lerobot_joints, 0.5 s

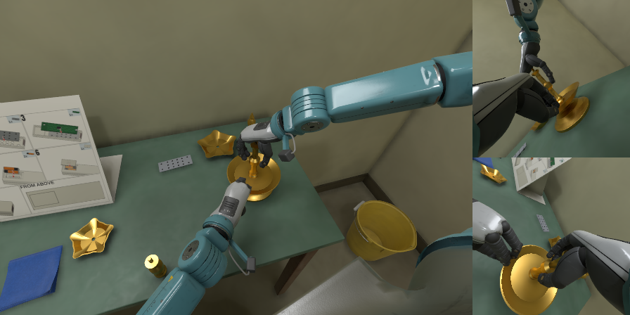R joints 106 67 -122 119 55 -36 42, 466 -261 116, -1 -1 -100, 88 47 -1, 37, tips 15 21 124, 21 73 125, 4 73 125. L joints 22 -1 -64 90 -31 -25 44, 411 -205 66, 46 -49 -74, -50 54 -67, 0, tips 14 -42 123, 21 -51 125, 4 -52 125. Torso joints 301. Base. Head -28 49. Camera 139 -36 573, 58 -31 -75, -46 -89 0
{"right_j1.pos": 106.0, "right_j2.pos": 67.0, "right_j3.pos": -122.3, "right_j4.pos": 119.3, "right_j5.pos": 54.7, "right_j6.pos": -36.3, "right_j7.pos": 42.0, "right_grip.pos": 39, "right_thumb_x.pos": 15.1, "right_thumb_y.pos": 20.6, "right_thumb_z.pos": 124.2, "right_index_x.pos": 20.8, "right_index_y.pos": 73.0, "right_index_z.pos": 125.3, "right_middle_x.pos": 3.9, "right_middle_y.pos": 73.0, "right_middle_z.pos": 125.1, "left_j1.pos": 22.1, "left_j2.pos": -1.3, "left_j3.pos": -63.6, "left_j4.pos": 89.9, "left_j5.pos": -30.9, "left_j6.pos": -25.1, "left_j7.pos": 44.1, "left_grip.pos": 0, "left_thumb_x.pos": 13.7, "left_thumb_y.pos": -42.3, "left_thumb_z.pos": 122.7, "left_index_x.pos": 20.8, "left_index_y.pos": -50.9, "left_index_z.pos": 125.2, "left_middle_x.pos": 4.3, "left_middle_y.pos": -51.8, "left_middle_z.pos": 125.3, "t1.pos": 300.7, "forward.pos": 0.0, "left.pos": 0.0, "turn_left.pos": 0.0, "pan.pos": -27.7, "tilt.pos": 48.8}

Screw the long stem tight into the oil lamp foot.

{"right_j1.pos": 102.5, "right_j2.pos": 65.3, "right_j3.pos": -116.9, "right_j4.pos": 105.3, "right_j5.pos": 107.7, "right_j6.pos": -34.9, "right_j7.pos": -35.4, "right_grip.pos": 39, "right_thumb_x.pos": 14.6, "right_thumb_y.pos": 19.8, "right_thumb_z.pos": 124.4, "right_index_x.pos": 20.8, "right_index_y.pos": 73.1, "right_index_z.pos": 125.5, "right_middle_x.pos": 3.9, "right_middle_y.pos": 72.9, "right_middle_z.pos": 125.2, "left_j1.pos": 22.1, "left_j2.pos": -1.4, "left_j3.pos": -63.5, "left_j4.pos": 89.3, "left_j5.pos": -30.9, "left_j6.pos": -25.0, "left_j7.pos": 44.2, "left_grip.pos": 0, "left_thumb_x.pos": 15.7, "left_thumb_y.pos": -44.5, "left_thumb_z.pos": 121.8, "left_index_x.pos": 20.4, "left_index_y.pos": -46.9, "left_index_z.pos": 123.7, "left_middle_x.pos": 3.7, "left_middle_y.pos": -49.2, "left_middle_z.pos": 124.2, "t1.pos": 300.2, "forward.pos": 0.0, "left.pos": 0.0, "turn_left.pos": 0.0, "pan.pos": -27.7, "tilt.pos": 48.8}
